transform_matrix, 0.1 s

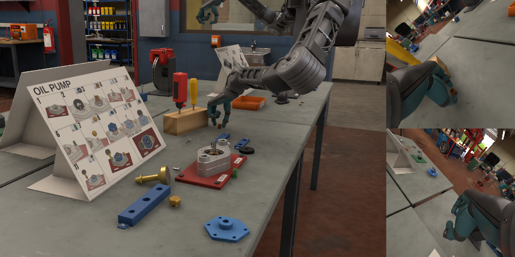R 441 -417 388, 1 -1 -100, 100 2 1, 13, tips 17 27 107, 17 67 108, 6 43 74, -10 41 66. L 375 84 23, 0 1 -100, -81 59 0, 14, tips 15 -26 124, 15 -67 125, 6 -44 74, -10 -40 66. Base. Camera 397 1468 417, 6 -96 -29, -100 -6 1
right matrix: -0.016 1.000 0.006 0.441 1.000 0.016 -0.005 -0.417 -0.005 0.006 -1.000 0.388; gripper: 0.013; thumb: 0.017 0.027 0.107; index: 0.017 0.067 0.108; middle: 0.006 0.043 0.074; ring: -0.010 0.041 0.066
left matrix: -0.587 -0.809 0.002 0.375 -0.809 0.587 0.005 0.084 -0.005 0.002 -1.000 0.023; gripper: 0.014; thumb: 0.015 -0.026 0.124; index: 0.015 -0.067 0.125; middle: 0.006 -0.044 0.074; ring: -0.010 -0.040 0.066
base: 0.000 0.000 0.000

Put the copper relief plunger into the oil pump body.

left matrix: -0.587 -0.810 0.002 0.375 -0.810 0.587 0.005 0.084 -0.005 0.002 -1.000 0.023; gripper: 0.007; thumb: 0.016 -0.031 0.124; index: 0.015 -0.062 0.125
